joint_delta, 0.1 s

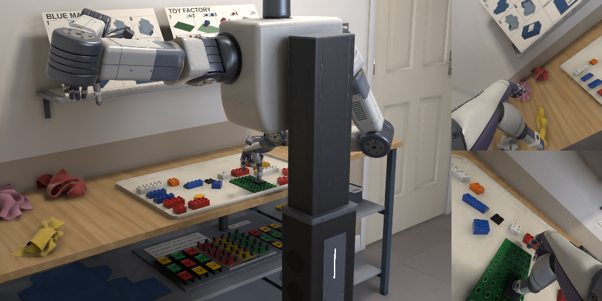R joints -9 33 -23 117 -2 -57 41, 445 -223 41, 14 0 -99, 99 -2 14, 51, tips 14 1 124, 15 92 125, 6 44 74, -10 40 66, -21 38 59. L joints 67 106 -51 137 85 -66 37, 378 382 397, 0 0 -100, -100 0 0, 96, tips 15 12 123, 21 -106 124, 4 -106 125, -13 -107 122, -28 -104 102. Torso joints 786. Base. Camera -1052 956 658, 78 -56 -27, -59 -81 -3

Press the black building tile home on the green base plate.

R494491497469484532505499t500501500i500500501m500500500r500500500l501500499 L498488506497496490505500 T499 B500500500
